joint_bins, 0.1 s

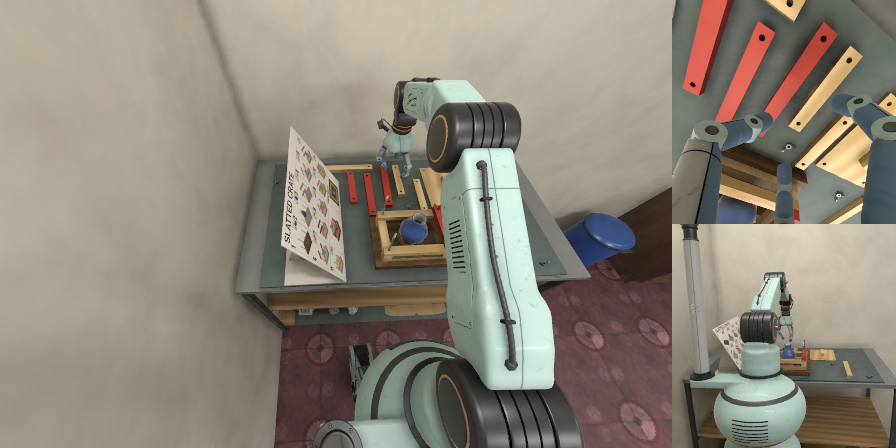R joints 2 56 55 0 64 87, 665 -25 131, 0 0 -100, 2 -100 0, 76, tips 0 -21 146, 50 30 147, -50 30 147. Torso joints 319. Base. Camera 38 206 737, 54 -3 -84, -5 -100 0

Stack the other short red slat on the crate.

128 127 129 128 127 128 135 128 128 128 128 128 128 128 128 128 128 128 140 128
